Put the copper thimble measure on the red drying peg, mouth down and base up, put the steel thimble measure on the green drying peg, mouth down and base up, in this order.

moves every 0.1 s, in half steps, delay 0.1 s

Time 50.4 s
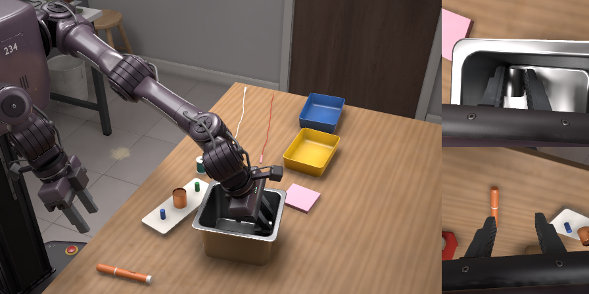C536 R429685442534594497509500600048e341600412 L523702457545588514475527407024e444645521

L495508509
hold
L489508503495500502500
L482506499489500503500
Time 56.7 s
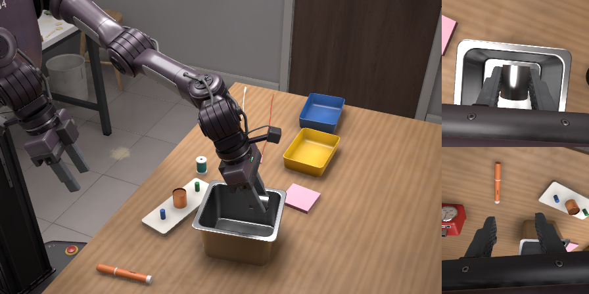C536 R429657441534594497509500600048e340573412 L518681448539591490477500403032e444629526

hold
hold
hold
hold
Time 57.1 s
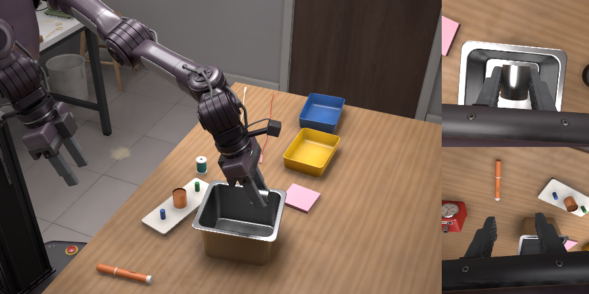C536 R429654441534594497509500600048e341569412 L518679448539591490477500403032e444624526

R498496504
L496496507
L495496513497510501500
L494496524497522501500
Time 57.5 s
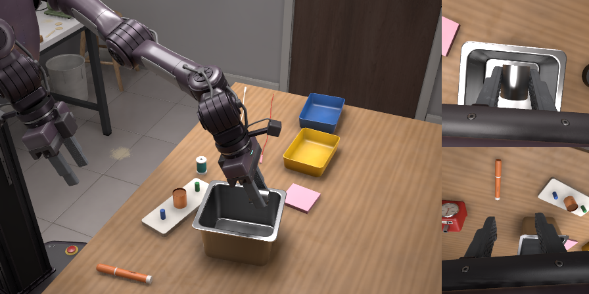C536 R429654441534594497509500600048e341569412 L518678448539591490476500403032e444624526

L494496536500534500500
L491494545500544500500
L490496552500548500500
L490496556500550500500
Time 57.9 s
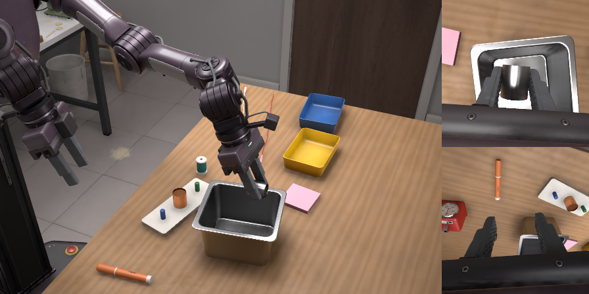C536 R429654441534594497509500600048e341569412 L517678455536591481454500411032e447633536

L489498558501552503500
L488500560501552503500
L488502560500552500500
L487504561500552500500e510504533
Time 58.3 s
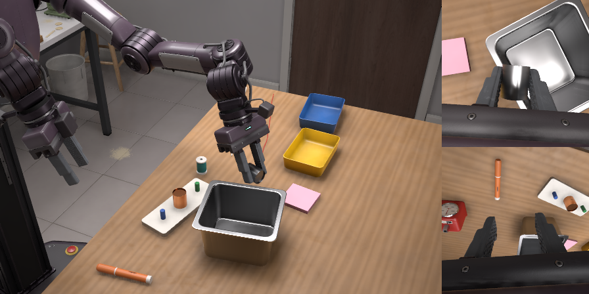C536 R429654442534594497509500600048e341569412 L516678465528591470427500432032e449638546

L488504560499550502500
L488506555500548500500e530474546
L488508551500544500500e545452568
L489510553501542503500e541446568
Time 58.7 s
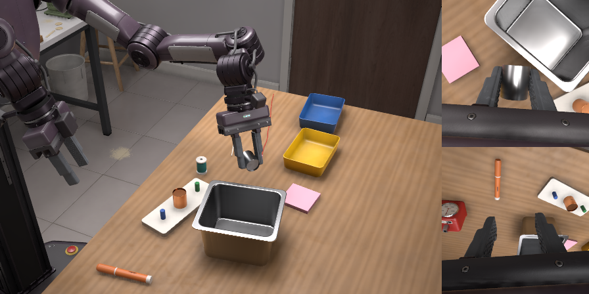C536 R429654442534594497509500600048e341569412 L514679479514591461405501468032e452638556

L487514557501544503500e530452553
L487518557500546500500e524456543
L488522555500550500500e519456528
L489524553499550502500e517456511
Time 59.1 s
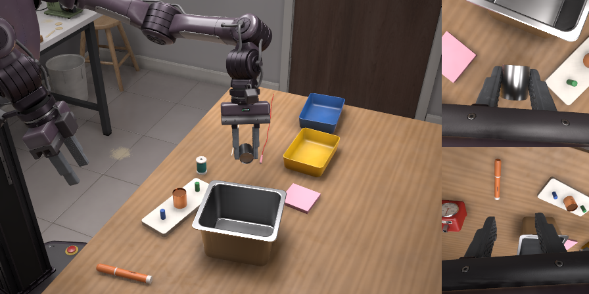C536 R429654442534594497509500600048e341569412 L511683491500591459400500501032e459628570

L489526549500548500500e514460499
L488528543500546500500e511464483
L490528535500542500500e510460473
L490522522501532498500e514452474
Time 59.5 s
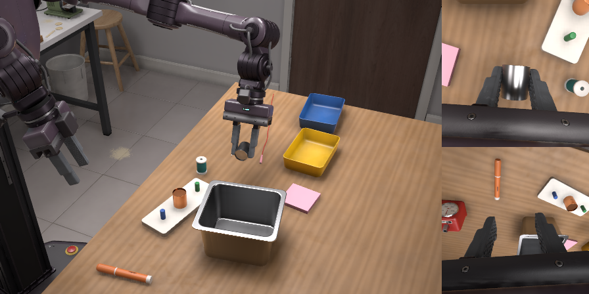C536 R429654442534594497509500600048e341569412 L510689502484591462407500538032e462620572

L493516517501522498500e511452479
L493516517500518500500e506460476
L493518517500518500500e504468472
L493518517501520498500e505474471
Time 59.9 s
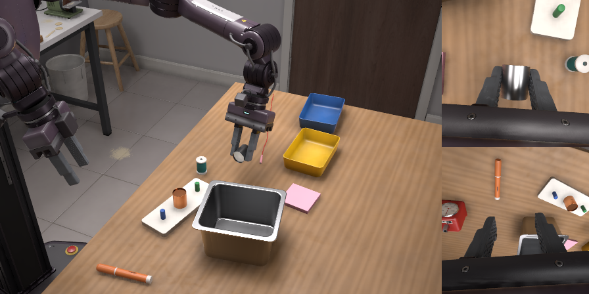C536 R429654442534594497509500600048e341569412 L509694505477591465417500556032e464610569

L491524516501526498500e501482460
L491536516500532500500e496488445
L493536517500532500500e494500444
L492526514501526498500e495508459
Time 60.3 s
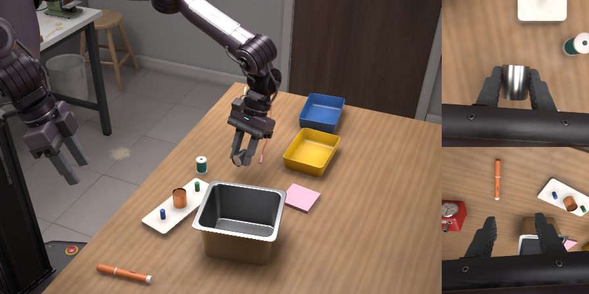C536 R429654442534594497509500600048e341569412 L508700509471591470429501571032e464605563

L493516510501518498500e495508472
L494506506
hold
hold
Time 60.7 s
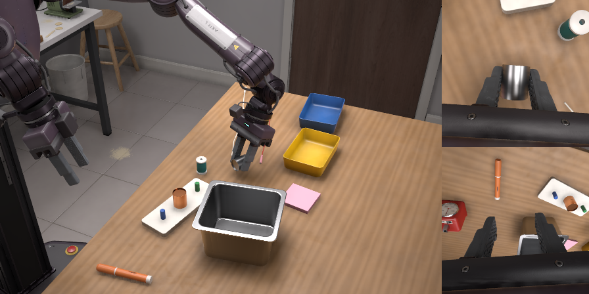C536 R429654442534594497509500600048e341569412 L508704510468591475440501580032e464606558

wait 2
L495498502
L494498499
L494498499
hold
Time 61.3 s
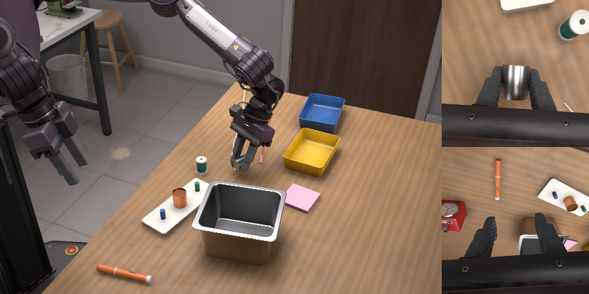C536 R429654442534594497509500600048e341569412 L508705510468591475440501580032e464606558

hold
L495504502
L495512502
L496516500
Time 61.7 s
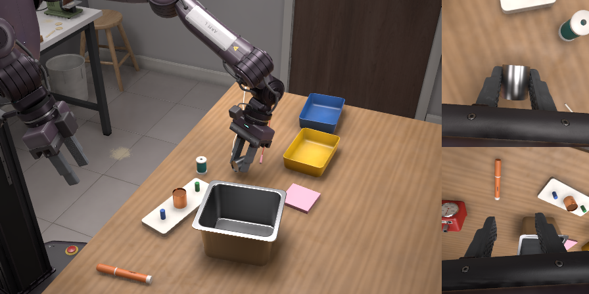C536 R429654442534594497509500600048e341569412 L508705510468591475440501580032e463606558

L497516501500500500500
L496514503
L495512502500500500514
L495506502
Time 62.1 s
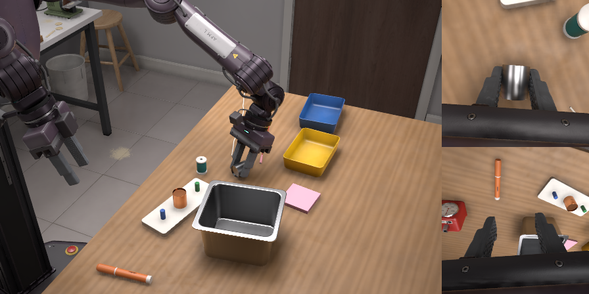C536 R429654442534594497509500600048e341569412 L508710510467591475440500580032e463609556

hold
hold
hold
hold
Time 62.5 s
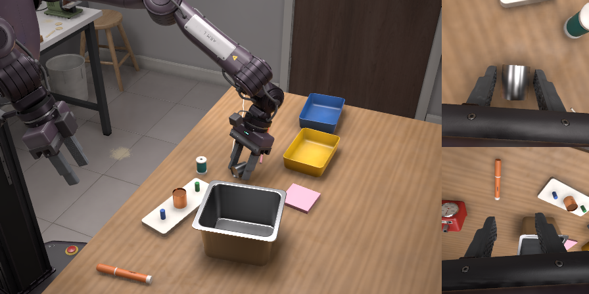C536 R429654442534594497509500600048e341569412 L508710510467591475440500580046e462610555

hold
hold
hold
L496498500507500492500
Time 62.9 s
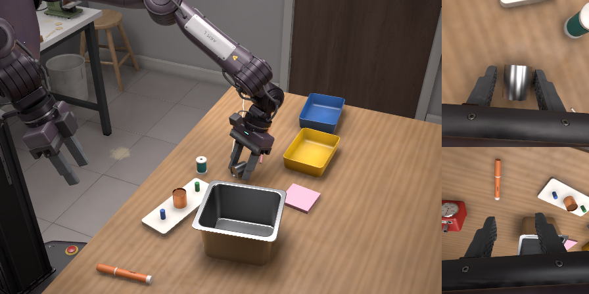C536 R429654442534594497509500600048e341569412 L508710510467591475440500580046e462610555

L496498500512500482500
L495496502517500477500
L495496504519500474500
L497496501520500472500
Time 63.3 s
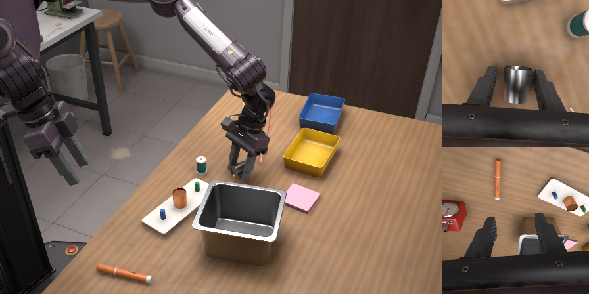C536 R429654442534594497509500600048e341569412 L507710510480597484440500580046e464606559

L496496500522500473500
L496498500522500473500
L497498501520500472500
L496498503520500472500
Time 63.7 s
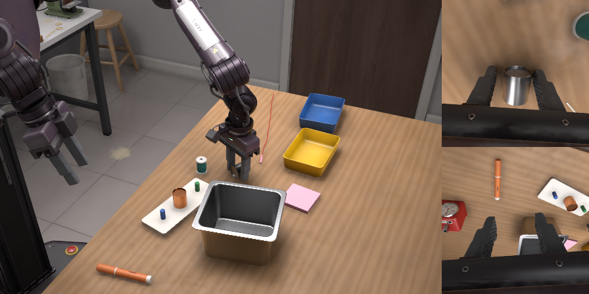C536 R429654442534594497509500600048e341569412 L507710510498600498440500580046e464601559

L497496501522500473500
L497498501522498473500
L496498500520500472500
L497498501520500472500
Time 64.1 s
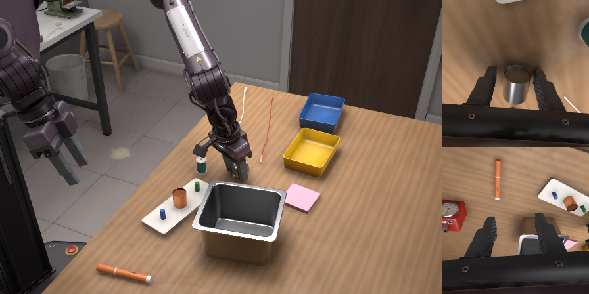C536 R429654442534594497509500600048e341569412 L507710510521596516440500580046e463599553

L497498501520500472500e486524451
L497498501518500476500e486532463
L497498501514500483500
L496498503507500490500
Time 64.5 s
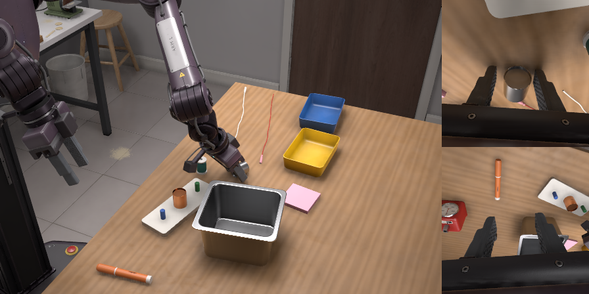C536 R429654442534594497509500600048e341569412 L507710510539588528440501580046e460602545

hold
Le499512497
L499498502500500500460
L499498502500500500460
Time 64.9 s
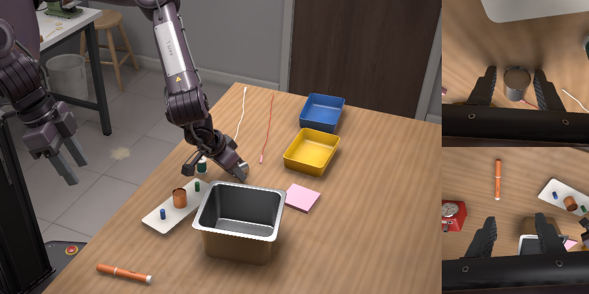C536 R429654442534594497509500600048e341569412 L507710510541586530440501580046e460603544

L499498502500500500460
hold
L497498501500500500468
hold
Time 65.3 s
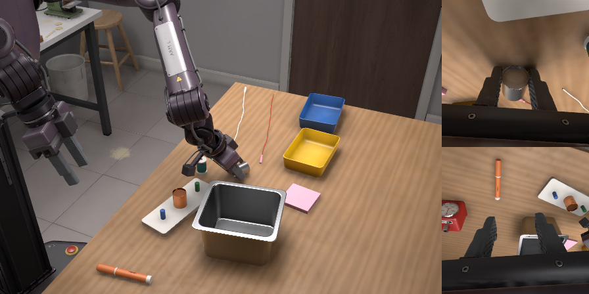C536 R429654442534594497509500600048e341569412 L507710510541586530440501580032e460604544

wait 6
L500500504
hold
hold
hold
L498486504
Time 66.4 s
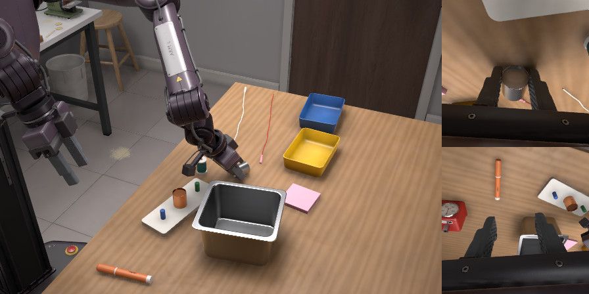C536 R429654442534594497509500600048e341569412 L507710510541586530440501580032e460604544

L498468504
L499450502499500502500
L496446500495500504500
L488456493488498514500
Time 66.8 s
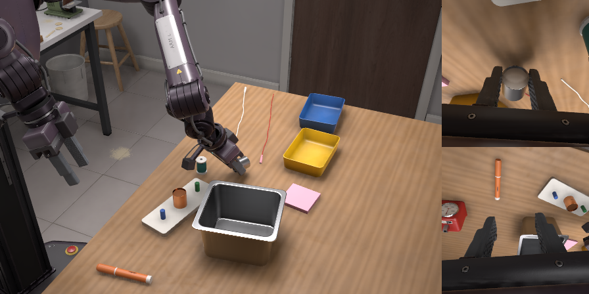C536 R429654442534594497509500600048e341569412 L507704510541586530440500580032e461600546

L479474489482498524500
L474484486477500531500
L469488481473500533500
L468488480472498535500
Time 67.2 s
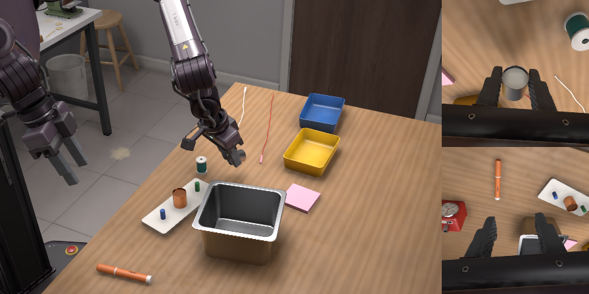C536 R429654442534594497509500600048e341569412 L503697507526595519440501580032e463594555

L466486479472498535500
L466486479473500533500
L466486479475500534500
L466488479474500536500
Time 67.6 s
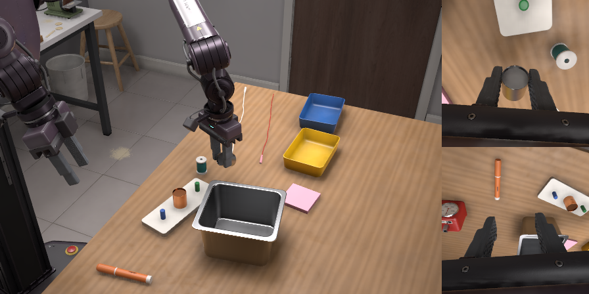C536 R429654442534594497509500600048e341569412 L496695502501600498439502579032e465595565

L464488478472498535500
L469488478473498533500
L468490480473500533500
L469490481472500535500
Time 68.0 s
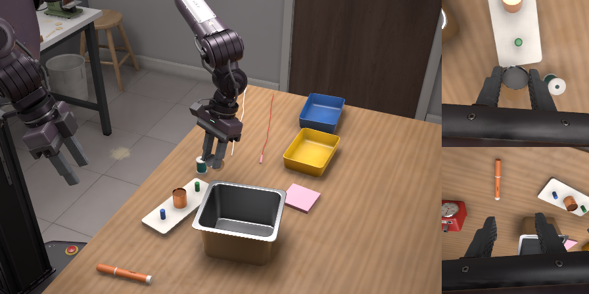C536 R429654442534594497509500600048e341569412 L490692497475594478438502578032e465598570

L471492482472498535500e500516496
L475494484473498533500e500512491
L476494485473498533500e500520488
L477498488473500533500e497526485
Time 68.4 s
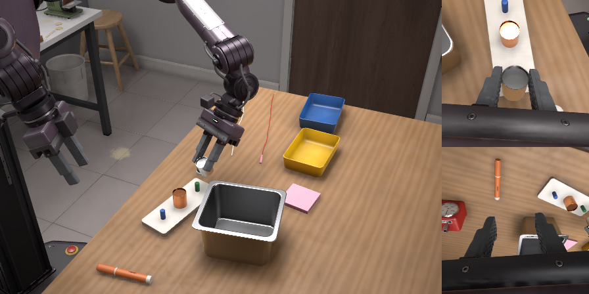C536 R429654442534594497509500600048e341569412 L484691493453578460437502577032e465602571

L481500492475500534500e497532480
L485500494478500527500e497534485
L489500496485498519500e497530489
L494498499492498511500e496520491
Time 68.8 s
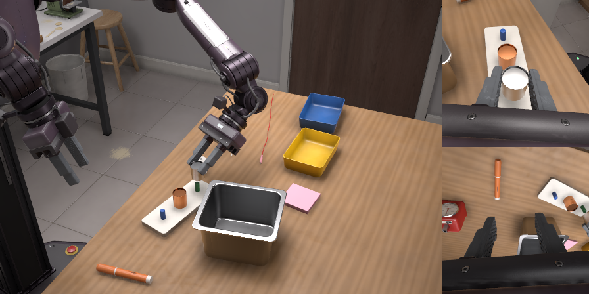C536 R429654442534594497509500600048e341569412 L480691491436556447437501577032e464608569

hold
hold
hold
hold
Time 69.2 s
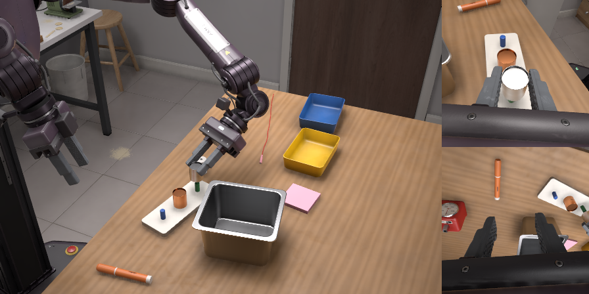C536 R429654442534594497509500600048e341569412 L480691491434551445436500577032e464610569

hold
L496498500
L496498498
hold
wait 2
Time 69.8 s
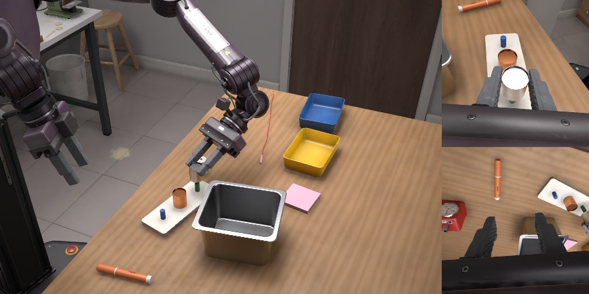C536 R429654442534594497509500600048e341569412 L480691490434551445436500577032e464610569

L496512500
L496526500
L496536500
L498538499
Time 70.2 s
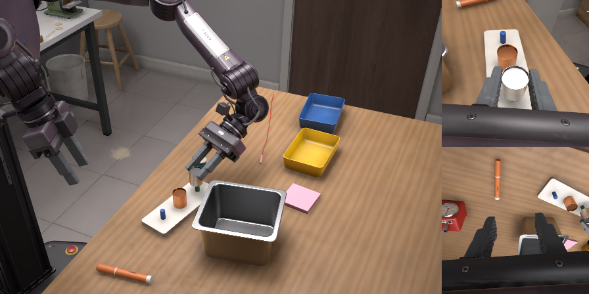C536 R429654442534594497509500600048e341569412 L480695490434551445436500577032e464612568

L497532501
L497520501499500497512
L496508503
L496504503
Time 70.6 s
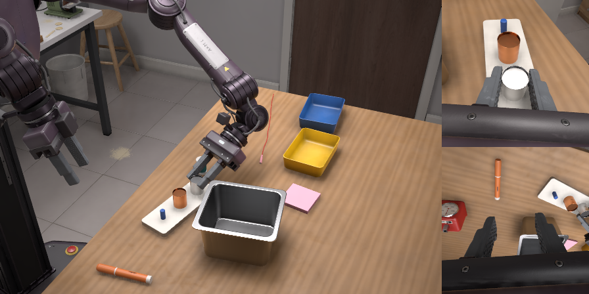C536 R429654442534594497509500600048e341569412 L480701490434551445436501577032e463616564

hold
hold
hold
hold
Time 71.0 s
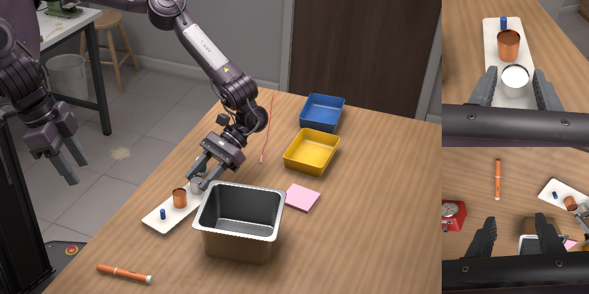C536 R429654442534594497509500600048e341569412 L480702490434551445436501577044e462617564

hold
hold
L501488503
L505476507
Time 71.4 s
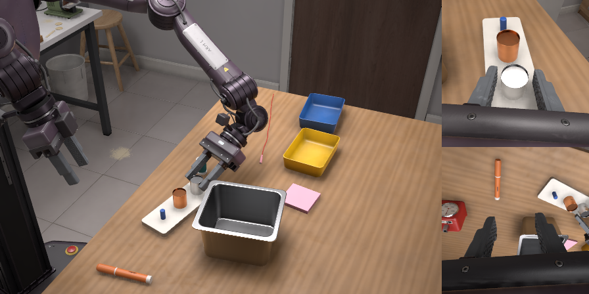C536 R429654442534594497509500600048e341569412 L480701490434551445436501577044e463617564

L511460513
L514446517
L515434518
L514428517
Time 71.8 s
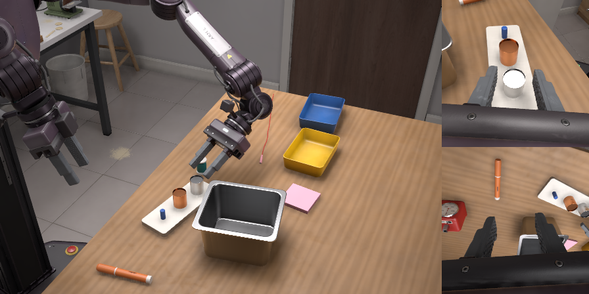C536 R429654442534594497509500600048e341569412 L483692493434551445436501577044e464611568

L509432512
L505440507
L500454504
L496470503
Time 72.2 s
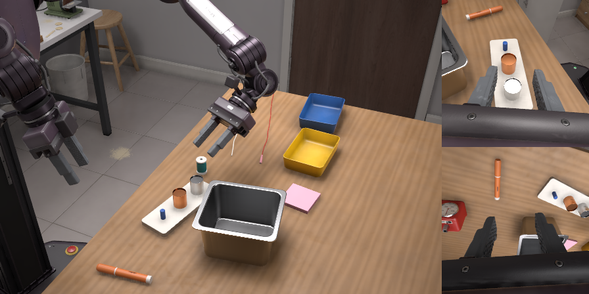C536 R429654442534594497509500600048e341569412 L486680495435551445436501577044e465602573

L496484500
hold
hold
hold
